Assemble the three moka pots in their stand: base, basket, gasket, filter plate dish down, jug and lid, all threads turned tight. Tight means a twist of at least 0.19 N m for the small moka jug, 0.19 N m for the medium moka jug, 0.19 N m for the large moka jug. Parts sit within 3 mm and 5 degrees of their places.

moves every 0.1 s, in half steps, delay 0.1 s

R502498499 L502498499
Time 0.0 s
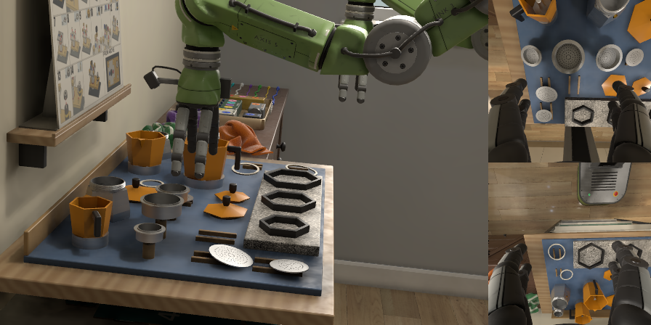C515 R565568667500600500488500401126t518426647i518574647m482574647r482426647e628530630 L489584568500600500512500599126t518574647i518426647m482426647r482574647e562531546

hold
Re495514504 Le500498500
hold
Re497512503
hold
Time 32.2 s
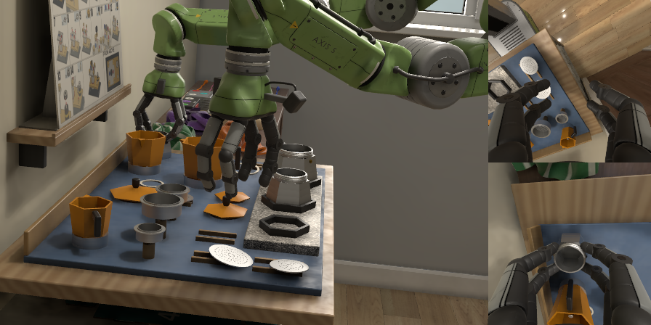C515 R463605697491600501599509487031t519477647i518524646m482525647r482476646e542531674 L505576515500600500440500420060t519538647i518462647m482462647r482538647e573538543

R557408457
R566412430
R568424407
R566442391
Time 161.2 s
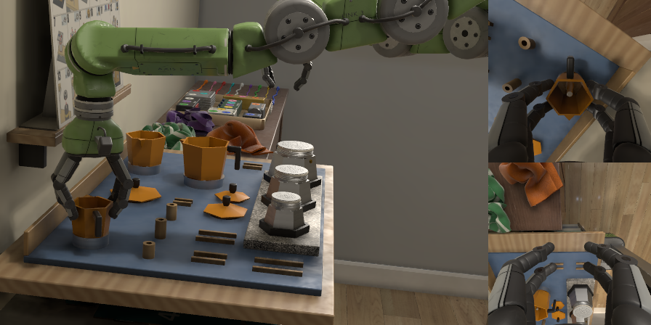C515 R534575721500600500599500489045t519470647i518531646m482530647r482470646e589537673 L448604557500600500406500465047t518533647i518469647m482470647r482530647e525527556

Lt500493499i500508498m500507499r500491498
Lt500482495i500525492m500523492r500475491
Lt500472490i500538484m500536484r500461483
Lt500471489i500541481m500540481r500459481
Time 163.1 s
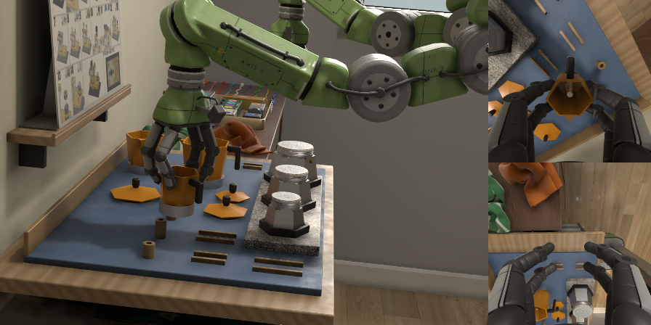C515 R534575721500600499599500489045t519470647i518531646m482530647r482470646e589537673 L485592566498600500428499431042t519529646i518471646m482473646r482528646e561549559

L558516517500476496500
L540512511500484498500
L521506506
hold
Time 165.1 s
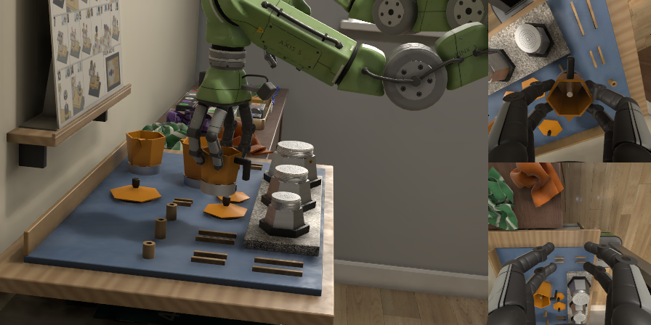C515 R534562721500600499599500489045t519470647i518531646m482530647r482470646e589524673 L499582571500600500443500418042t519529646i518471646m482473646r482528646e572541559

hold
hold
R502498498
R502498498
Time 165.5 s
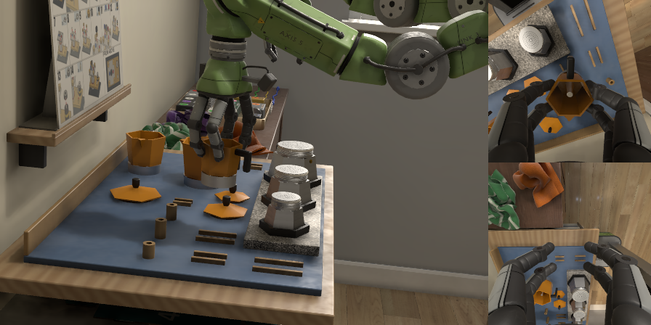C515 R534560721500600499599500489045t519470647i518531646m482530647r482470646e589521673 L499580571500600500443500418042t519529646i518471646m482473646r482528646e572538559

L504498500
L521498504500494500500
L544498511500486500500
L571498520502474500500
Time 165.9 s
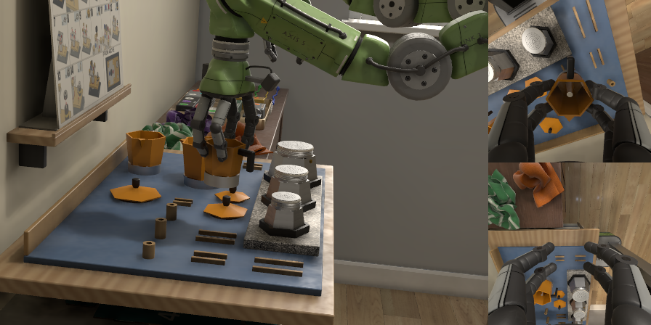C515 R534560721500600499599500489045t519470647i518531646m482530647r482470646e589521673 L501580571500600500446500416042t519529646i518471646m482473646r482528646e573538559

L594498525502466500500e576504493
L598500525500466498500
L585506522500472498500
L554516514502482498500
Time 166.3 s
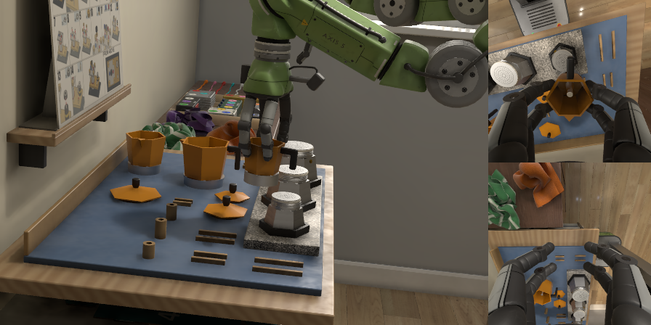C515 R535560721500600499599500489045t519470647i518531646m482530647r482470646e589521673 L519580576500600500465500406042t519529646i518471646m482473646r482528646e588540558

L523522505
L504520502500498498500
L500512500
hold
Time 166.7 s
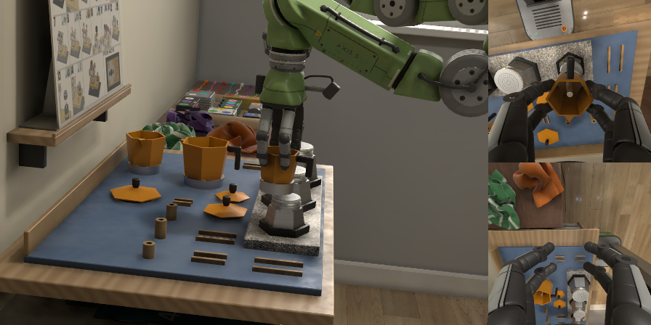C515 R534560721500600499599500489045t519470647i518531646m482530647r482470646e589521673 L523584578500600500471500404042t519529646i518471646m482473646r482528646e594543556

L504498498m501538483r501461483
hold
hold
hold
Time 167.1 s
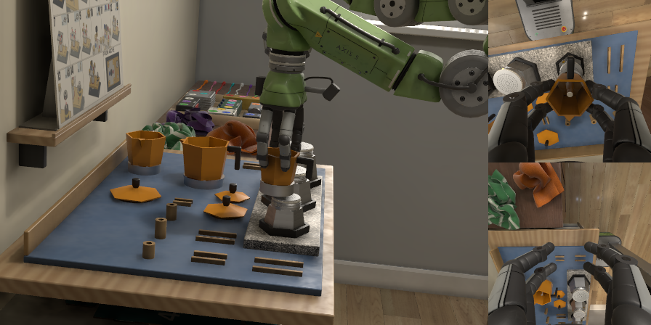C515 R534560721500600499599500489045t519470647i518531646m482530647r482470646e589521673 L524584578501600500471500404042t519529646i518471646m482473646r482528646e594543556

hold
hold
L511498495
L523498489
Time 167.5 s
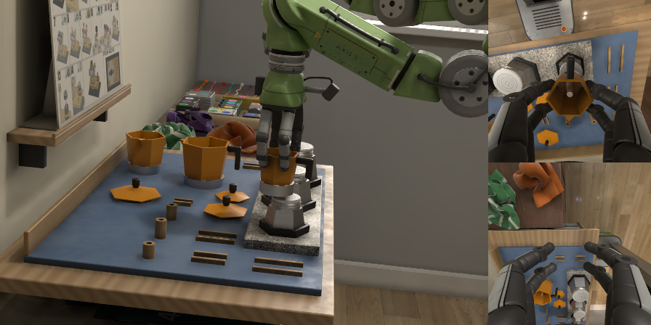C515 R534560721500600499599500489045t519470647i518531646m482530647r482470646e589521673 L523584578501600500471500404042t519529646i518471646m482473646r482528646e594543556

L523500487
L517500490
L509500495
L504500498
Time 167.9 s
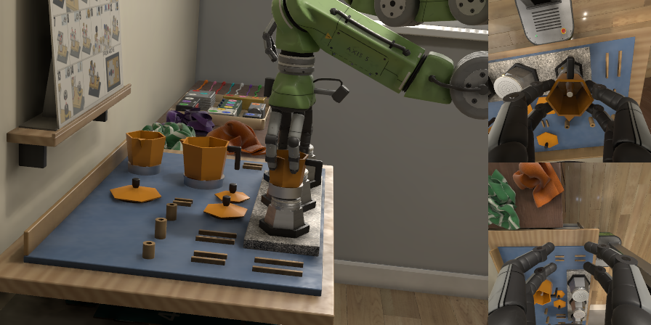C515 R535559721500600499599500489045t519470647i518531646m482530647r482470646e589521673 L527584576500600500471500404042t519529646i518471646m482473646r482528646e598543555

L502504498
L502506498
L502508500
L502510500
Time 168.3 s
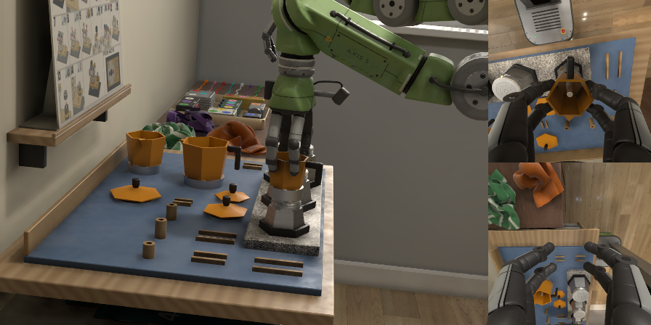C515 R534560721500600499599500489045t519470647i518531646m482530647r482470646e589521673 L527585576501600500471500404042t519529646i518471646m482473646r482528646e598544555

L504512500
L502512498
hold
hold
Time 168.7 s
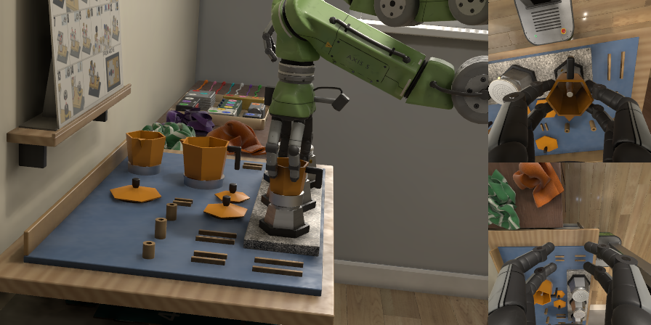C515 R534560721500600499599500489045t519470647i518531646m482530647r482470646e589521673 L528588576501600500471501404042t519529646i518471646m482473646r482528646e599545555

hold
L502500498500546502500
L502500498500590502500
L502500498500612502500
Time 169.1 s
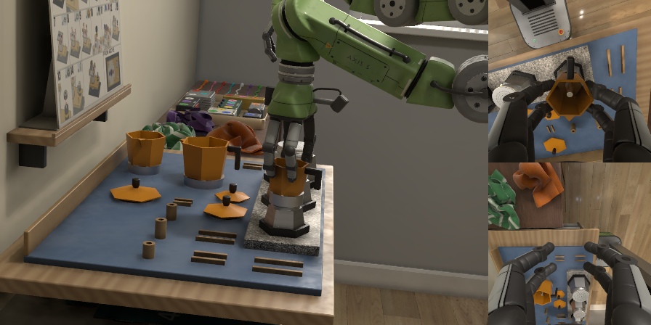C515 R534560721500600499599500489045t519470647i518531646m482530647r482470646e589521673 L528588576501600500452501413042t519529646i518471646m482473646r482528646e599545555

L502500498500614502500
L502500498500614502500
L502500498500614502500
L502500498500614502500
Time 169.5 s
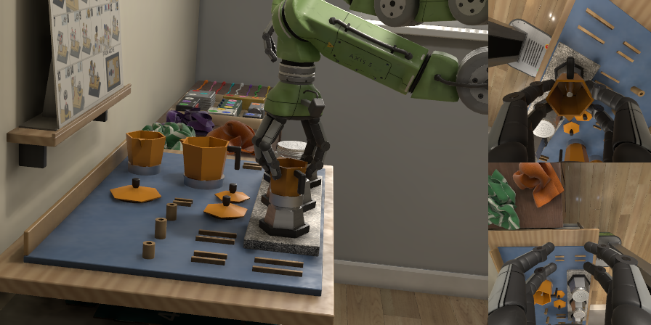C515 R534560721500600499599500489045t519470647i518531646m482530647r482470646e589521673 L528588576501600500403501475042t519529646i518471646m482473646r482528646e600541555

L502500498498616502500
L502500498500614502500
L502500498500612502500
L502500496500614502500
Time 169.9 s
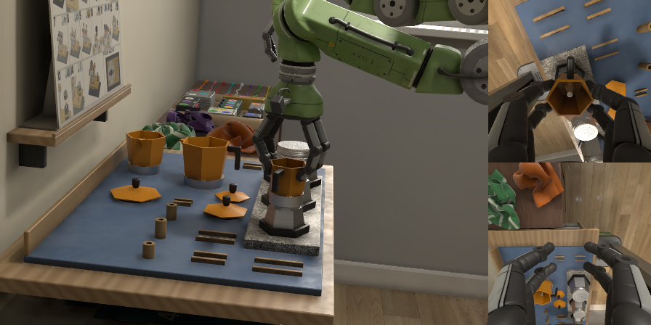C515 R534560721500600499599500489045t519470647i518531646m482530647r482470646e589521673 L528588576501600500416500553042t519529646i518471646m482473646r482528646e601538555

L502500496500616502500
L502500496500614502500
L502500496500614502500
L500500496500614502500
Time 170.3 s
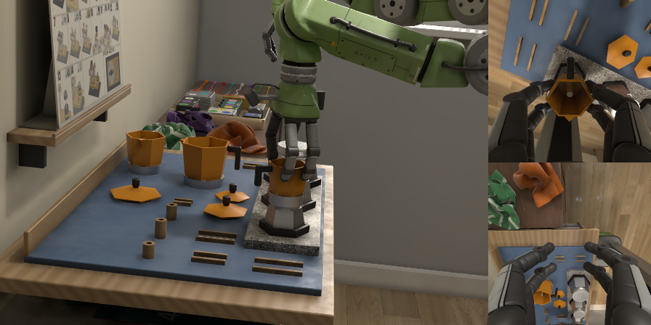C515 R534560721500600499599500489045t519470647i518531646m482530647r482470646e589521673 L528588576500600500482500598042t519529646i518471646m482473646r482528646e602534554

L500500496500614502500e500498500
L500500498500614502500
L500500498500606502500
L500500498498568500500
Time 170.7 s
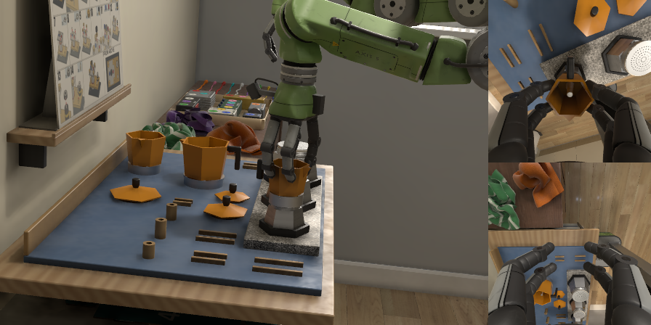C515 R534560721500600499599500489045t519470647i518531646m482530647r482470646e589521673 L528588576500600501559500581042t519529646i518471646m482473646r482528646e602532554

Li501540482m501538483r501461484
L500500498500504502500i501540482m501538483r501461484
Li501540481m501538482r501461483
Li501540481m501538482r501461483
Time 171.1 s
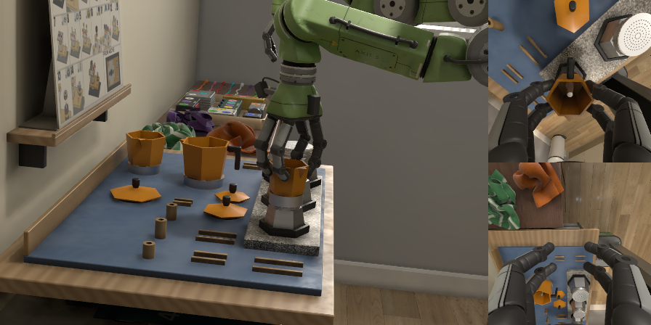C515 R534560721500600499599500489045t519470647i518531646m482530647r482470646e589521673 L528588576500600501575500567042t519529646i518471646m482473646r482528646e602531554

Lt499479493i501532488m501530489r501470489
Lt500493499i500511498m500511498r500489498
L500498498t500501500i500499500m500500501r500500501
Lt500501500i500499500m500499500r500501500
L502498498t500501500i500499500m500498500r500501500
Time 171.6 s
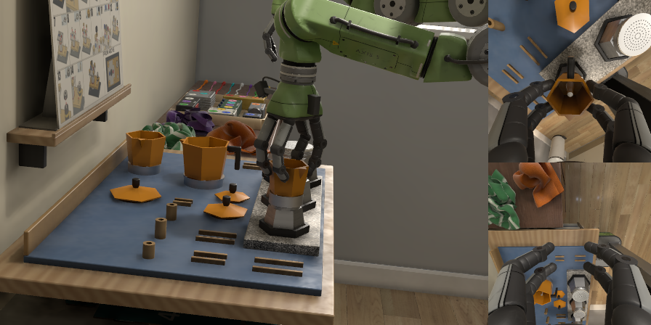C515 R534560721500600499599500489045t519470647i518531646m482530647r482470646e589521673 L528588575500600501574500567046t519532646i518470646m482472647r482530647e602531554

L502496498t500501500i500498500r500501500
L502492500500500500500t500505500i500494500m500493500r500506500
L502480500t500509500i500491500m500489500r500510500e494504501
L502470502500498500500i500493500m500491500r500510499e492504503
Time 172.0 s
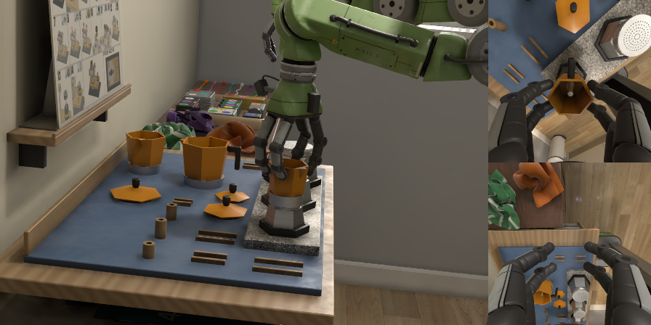C515 R534560721500600499599500489045t519470647i518531646m482530647r482470646e589521673 L528587575500600501574500567053t519535646i518466647m482467646r482534647e602531554

L502470500500492500500t499502500m500495500r500506499e492500503
L502476500500478498500i500499500m500499500r500501500e492498503
L502488498500440498500r500498500
L500496498500402500500
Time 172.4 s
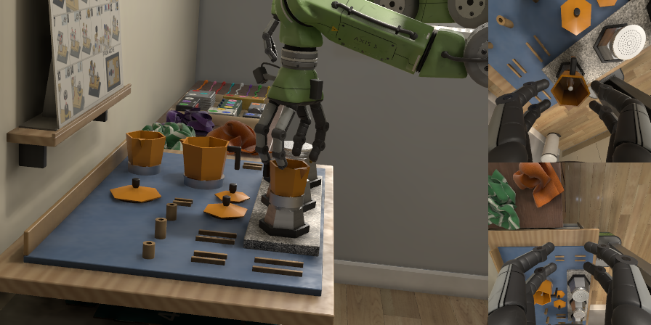C515 R534560721500600499599500489045t519470647i518531646m482530647r482470646e589521673 L528581576500600500566500575062t518539646i518461646m482461646r482541646e601531554

L502500498500382500500
L502500500500378500500
L502498500500378500500
L502498500500376500500
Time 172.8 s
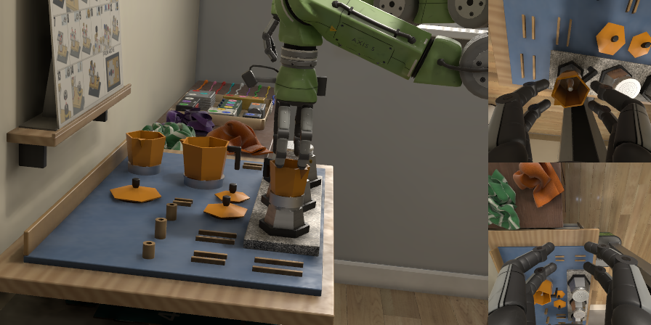C515 R534560721500600499599500489045t519470647i518531646m482530647r482470646e589522673 L528581576500600500489500599062t518539646i518461647m482461646r482539646e600535555

L502500498500378500500
L502500498500378500500
L502500498500378500500e494512501
L502500500500376500500e496502500
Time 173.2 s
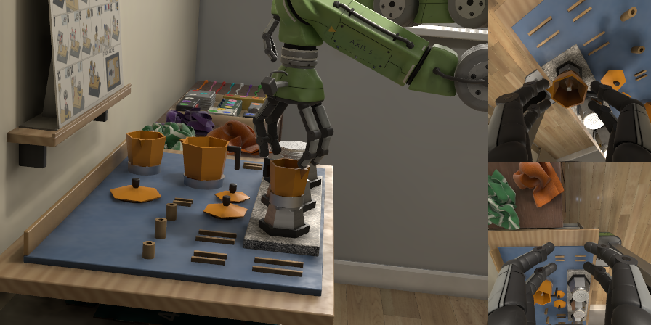C515 R534560721500600499599500489045t519470647i518531646m482530647r482470646e589522673 L528581576499600500416500555062t518539646i518461647m482461646r482539646e599540555

L502500500502378500500
L502498500502378500500e498502500
L502498498500378500500e498498500
L502500498500376500500e500494500
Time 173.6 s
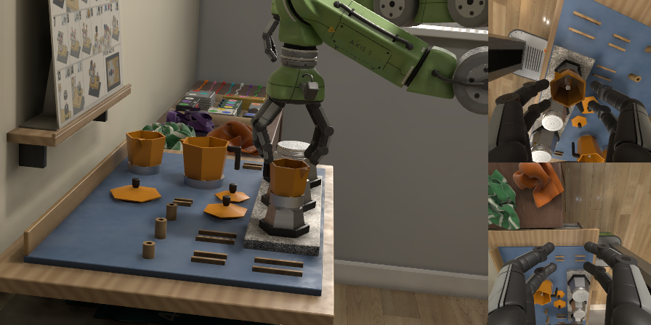C515 R534559721500600499599500489045t519470647i518531646m482530647r482470646e589521673 L528581576500600500404500471062t518539646i518461647m482461646r482539646e599541555

L502500498500376500500e500498500
L502498498500376500500
L502500500500378500500e498504500
L502500500502378500500e500500500
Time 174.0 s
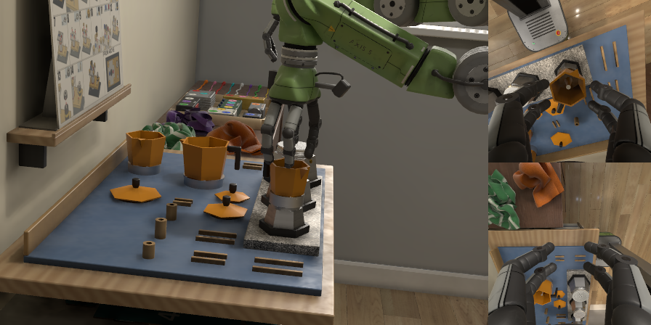C515 R534560721500600499599500489045t519470647i518531646m482530647r482470646e589521673 L528581576500600500463500407062t518539646i518461647m482461646r482539646e599541555

Re500502500 L502500498502378500500e500494500
L502500498500378500500e500500500
L502498498500378500500e498502500
L502498498500376500500e500502500
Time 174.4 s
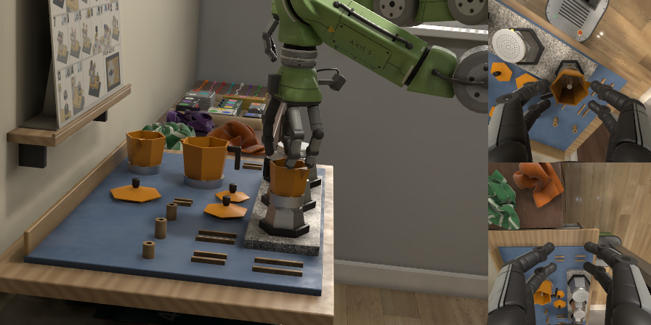C515 R534560721500600500599500489045t519470647i518531646m482530647r482470646e589521673 L528581576500600500547500412062t518539646i518461647m482461646r482539646e599541555

L502498498502376500500e500502500
L502500500502378500500e500502500
L502500500500378500500
L502498500500378500500
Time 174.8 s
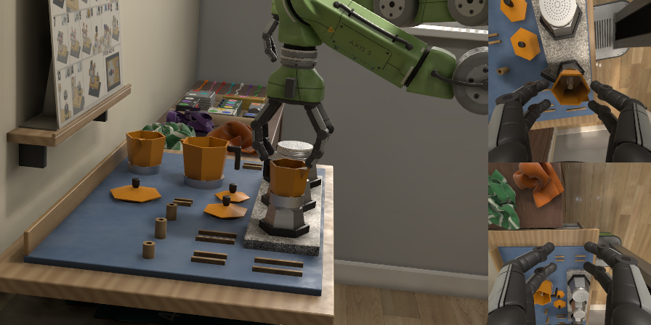C515 R534560721500600499599500489045t519470647i518531646m482530647r482470646e589522673 L528581576500600500598500480062t518539646i518461647m482461646r482539646e599541555

L502500498500376500500
L502500498500384500500e494516501
L502500498500426500500
L502498498500472500500
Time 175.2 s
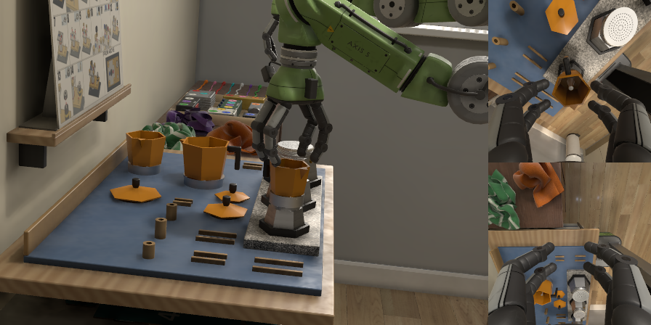C515 R534560721500600499599500489045t519470647i518531646m482530647r482470646e589522673 L528581576500600500581500559062t518539646i518461647m482461646r482539646e597545555

L502498498
hold
L502502500t500497500i500503500m500503500r500497500
L502512500t500495500i500505500m500505500r500495500
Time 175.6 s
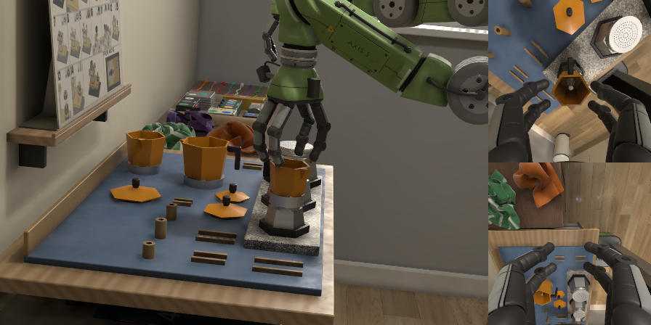C515 R534560721500600499599500489045t519470647i518531646m482530647r482470646e589522673 L528581576500600500578500563062t518539646i518461647m482461646r482539646e597545556

L502522498i500505500m500505500
L502526498t500495500i500505500m500505500r500495500
L502522498t500495500i500505500m500505500r500495500
L502516498t500501500i500505500m500505500r500501500
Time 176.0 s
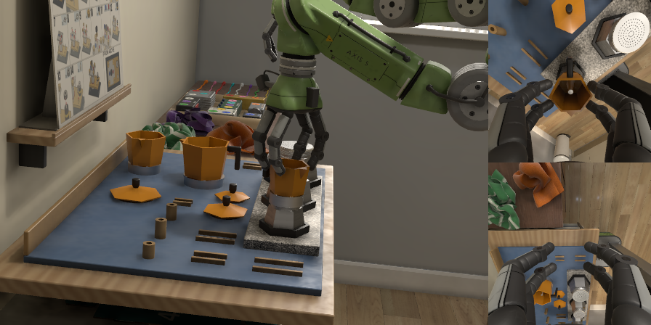C515 R534560721500600499599500489045t519470647i518531646m482530647r482470646e589522673 L528586576500600500578500563051t518534646i518466647m482466647r482534646e597548555

L502508498i500505500m500505500
L502504498i500505500m500505500
L502504498i500505500m500505500
Li500505500m500499500
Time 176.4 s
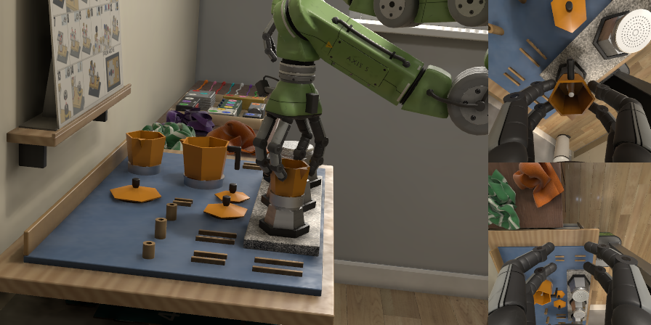C515 R534560721500600499599500489045t519470647i518531646m482530647r482470646e589522673 L528587576500600500578500563047t518535646i518472647m482472647r482536646e598549555

L502502500500506500500t500494499i500508498m500508498r500491499
L502500500500546500500t500482496i500523492m500523492r500475494
L502500500500588500500t500472491i500536483m500537483r500462486
L504498500500610500500t500472491i500539481m500538482r500460485
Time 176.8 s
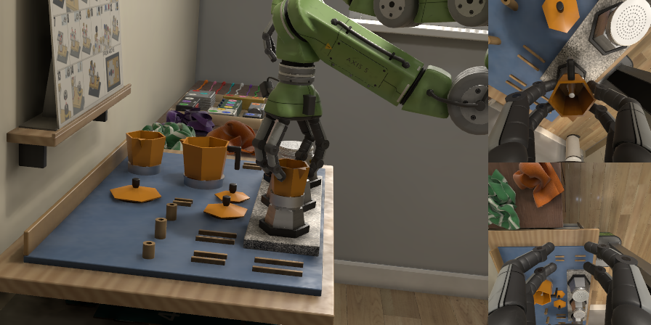C515 R534560721500600499599500489045t519470647i518531646m482530647r482470646e589522673 L528588576500600500589500545042t518532646i518475646m482475646r482533646e598549555

L502498498500614502500
L502498498500616502500r500461485
L502498498500616500500
L502498498500616500500
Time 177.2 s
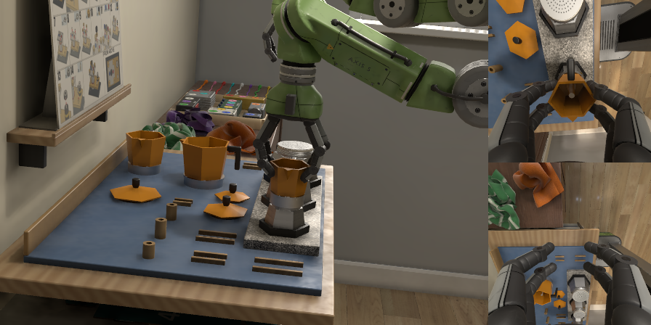C515 R534560721500600499599500489045t519470647i518531646m482530647r482470646e589522673 L528588576500600500594500465040t519531646i518475646m482475646r482532646e599546555

L502498498500616500500
L502498498498616500500
L502498496498616500500
L502498496498616500500
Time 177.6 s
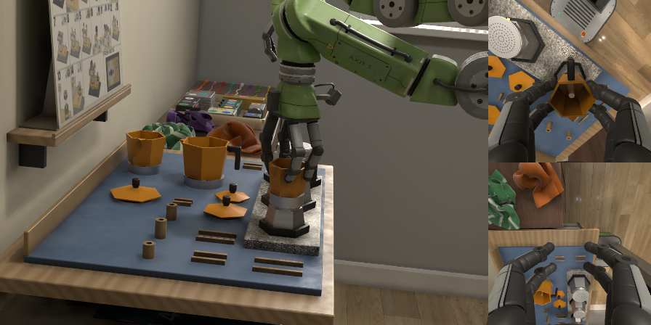C515 R534560721500600499599500489045t519470647i518531646m482530647r482470646e589522673 L528588576500600500537500407040t519531646i518475646m482475646r482532646e600543555

L502498496498616502500
L502500496498616502500
L500500496498614502500
L500500496498616500500
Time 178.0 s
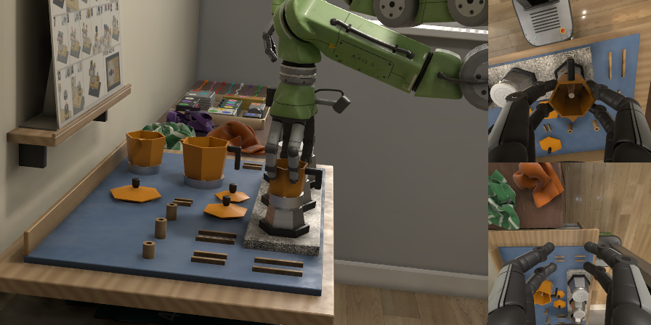C515 R535560721500600499599500489045t519470647i518531646m482530647r482470646e589522673 L528588576500600501456501410040t519531646i518475646m482475646r482532646e601540554

L500500496498616502500i500537483
L500498496498616502500
L500498496498616502500
L498498496498616502500i500538482
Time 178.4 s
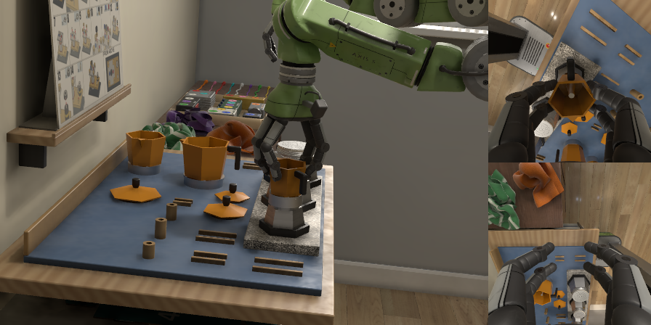C515 R534560721500600499599500489045t519470647i518531646m482530647r482470646e589522673 L528588576501600501404501471040t519531646i518475646m482475645r482532646e601536554

L500498496500616504500
L500498498500616504500
L500498498500616504500e502496500
L498498498498616504500
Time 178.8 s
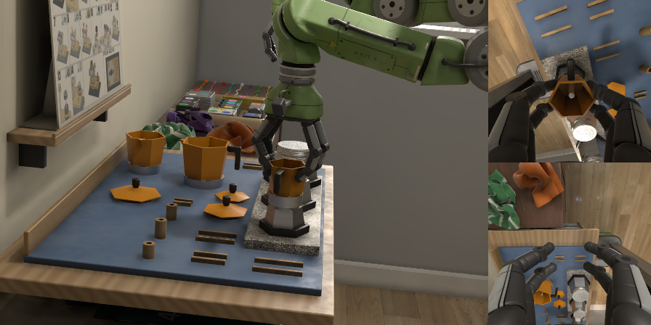C515 R534560721500600499599500489045t519470647i518531646m482530647r482470646e589522673 L528588576501600501414501551040t519531646i518475646m482475645r482532646e601533554

L498498498500616502500e502504500
L500498500500616502500
L500498500500614502500
L500498500500614502500
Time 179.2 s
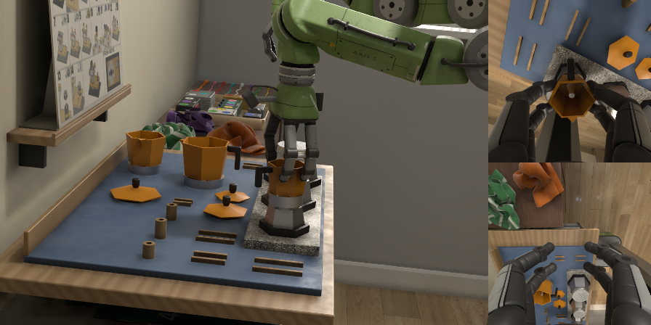C515 R534560721500600499599500489045t519470647i518531646m482530647r482470646e589522673 L528588576501600500480500598040t519531646i518475646m482475645r482532646e601532554

L502498500500616502500
L502498500502616502500
L502498498502608502500
L500498498500570502500
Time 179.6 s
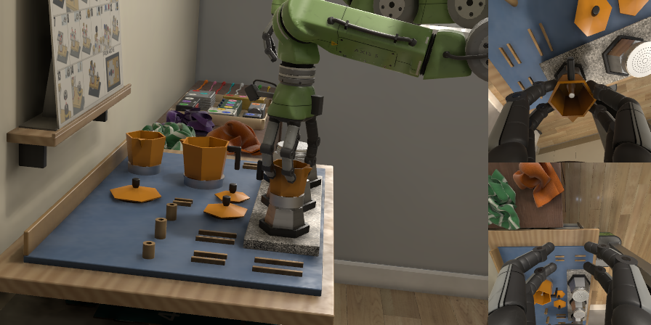C515 R534560721500600499599500489045t519470647i518531646m482530647r482470646e589522673 L528588576500600500559500581040t519531646i518475646m482475645r482532646e602529554

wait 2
L502498498i501538482m501536483r501461484
Lt500480494i501529488m501528489r501470490
L502496498t500493498i500511497m500510497r500489498
Lt500501500i500500501m500500501r500500501
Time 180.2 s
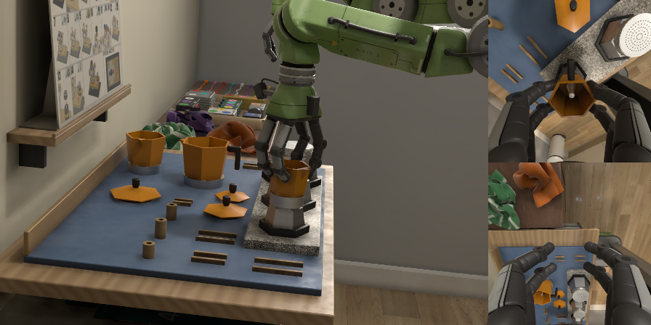C515 R534560721500600499599500489045t519470647i518531646m482530647r482470646e589522673 L528588576500600500574500567040t519531646i518475646m482475645r482532646e602528554

L502494500t500501500i500499500m500499500r500501500e498508500
Lt500501500i500499500m500499500r500501500
L502494500t500501500i500499499m500499499r500501499
L502490498t500505500i500493500m500493500r500505500
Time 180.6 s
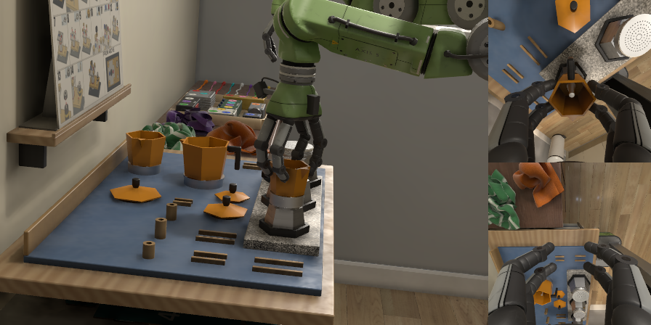C515 R534560721500600499599500489045t519470647i518531646m482530647r482470646e589522673 L528588576500600500574500567046t519534646i518472647m482473646r482535647e602529554

L502482498t499508500i500487500m500487500r500507500
L502474498t499506500m500486500
L502472500500494500500t500501500i500494500m500493500r500502500
L502478500500478500500m500499500r500499500
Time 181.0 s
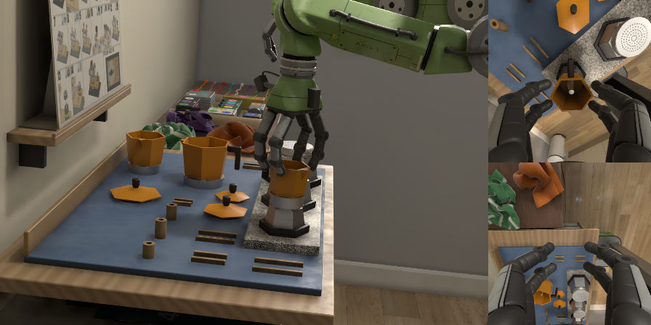C515 R534560721500600499599500489045t519470647i518531646m482530647r482470646e589522673 L527584576499600500574500567063t518541646i518462647m482462646r482541646e602527554

L502488500500440500500
L502496498502402500500
L502500498502382500500
L502498498500378500500
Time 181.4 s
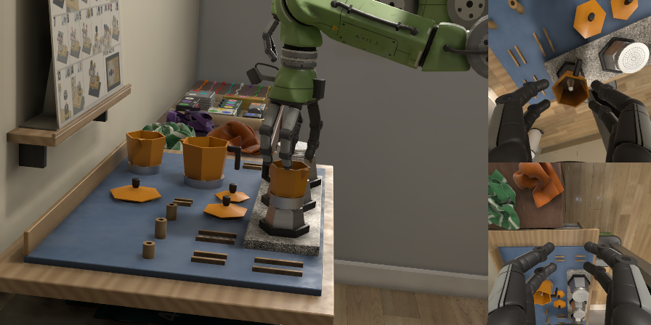C515 R534560721500600499599500489045t519470647i518531646m482530647r482470646e589522673 L528582576500600500542500591063t519540646i518460647m482460646r482540646e601528554

L502498498500378498500
L504500498500378500500
L502500500500378500500
L502500500500378500500
